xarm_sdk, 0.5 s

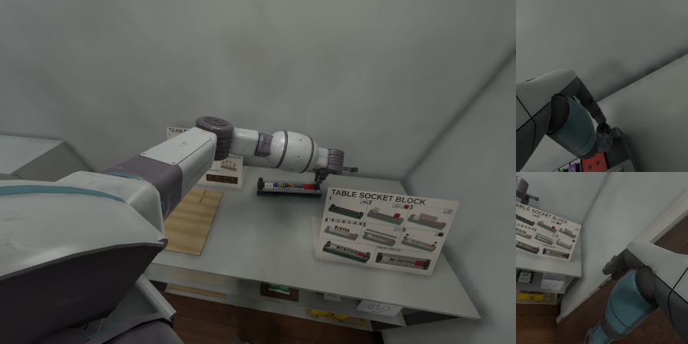R 150 -499 588, 0 0 -100, 100 0 0, 119, tips 21 -14 152, 30 130 154, 6 130 154. L 808 137 81, 1 1 -100, -86 -51 -2, 8, tips 21 -39 153, 24 -78 155, 9 -56 78. Base. Head 34 44. Camera 124 46 730, 59 40 -70, 56 -83 0
right.set_servo_cartesian([150.3, -498.7, 588.5, -180.0, 0.1, 90.0])
right.set_gripper_position(850)
right.move_thumb(21.3, -13.7, 151.9)
right.move_index(29.9, 129.7, 153.6)
right.move_middle(5.8, 130.3, 154.5)
left.set_servo_cartesian([807.8, 137.3, 80.7, -178.9, 0.2, -59.0])
left.set_gripper_position(56)
left.move_thumb(20.8, -39.0, 153.1)
left.move_index(23.7, -78.5, 154.7)
left.move_middle(9.0, -56.0, 78.2)
base.move(0.0, 0.0, 0.0)
head.move(34.3, 44.2)

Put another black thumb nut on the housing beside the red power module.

right.set_servo_cartesian([150.8, -498.5, 588.3, -179.9, 0.1, 90.0])
right.move_thumb(21.2, -13.5, 151.9)
right.move_index(30.0, 129.5, 153.6)
right.move_middle(5.7, 130.2, 154.5)
left.set_servo_cartesian([807.3, 136.8, 77.2, -179.0, 0.3, -59.0])
left.set_gripper_position(0)
left.move_thumb(22.0, -48.9, 150.7)
left.move_index(24.8, -68.3, 152.2)
left.move_middle(9.0, -56.0, 78.1)
base.move(-0.1, 0.0, 0.0)
